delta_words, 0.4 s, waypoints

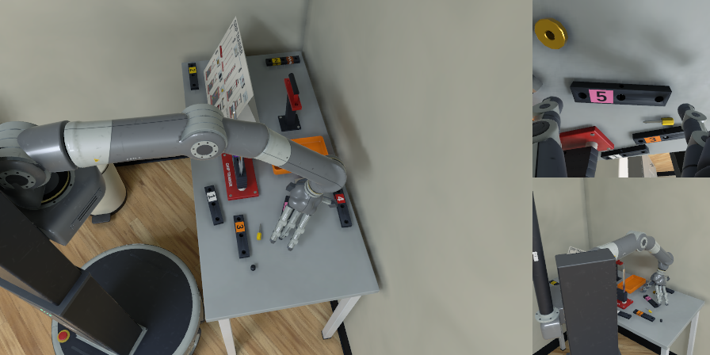R 107 1194 648, -34 94 8, -24 0 -97, 152, tips 0 -93 176, 30 125 157, 0 91 178, -30 123 158. Base. Camera 1981, 2 84 55, 100 -3 0

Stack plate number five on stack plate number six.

R down 27 tipaway 0 close 1t500500500i500499501m500500500r500503497 B500500500
